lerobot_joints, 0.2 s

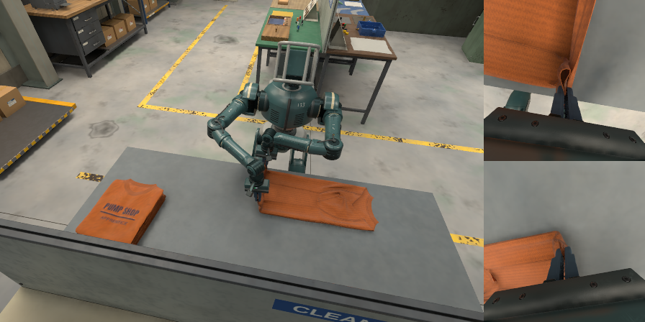R joints 89 23 -95 76 -85 79 -128, 537 -80 884, 0 12 -99, 1 -99 -12, 5. L joints 88 2 -94 106 -93 85 -77, 303 -77 885, -2 -2 -100, -1 -100 2, 4. Torso joints 352. Base. Camera 1331 -38 1906, -71 -11 -70, -19 98 3
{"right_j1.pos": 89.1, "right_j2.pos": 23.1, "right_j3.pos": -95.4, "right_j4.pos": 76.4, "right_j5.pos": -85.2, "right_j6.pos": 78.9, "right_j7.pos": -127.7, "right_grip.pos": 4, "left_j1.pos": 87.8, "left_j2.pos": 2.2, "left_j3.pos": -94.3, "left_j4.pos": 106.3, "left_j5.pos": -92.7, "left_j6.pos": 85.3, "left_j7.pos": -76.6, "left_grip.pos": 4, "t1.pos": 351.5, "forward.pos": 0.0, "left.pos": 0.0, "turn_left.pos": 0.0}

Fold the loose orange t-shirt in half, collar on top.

{"right_j1.pos": 90.6, "right_j2.pos": 20.4, "right_j3.pos": -93.8, "right_j4.pos": 75.0, "right_j5.pos": -83.7, "right_j6.pos": 80.3, "right_j7.pos": -126.3, "right_grip.pos": 0, "left_j1.pos": 89.7, "left_j2.pos": 7.8, "left_j3.pos": -91.7, "left_j4.pos": 111.9, "left_j5.pos": -90.7, "left_j6.pos": 86.2, "left_j7.pos": -76.7, "left_grip.pos": 0, "t1.pos": 351.5, "forward.pos": 0.0, "left.pos": 0.0, "turn_left.pos": 0.0}
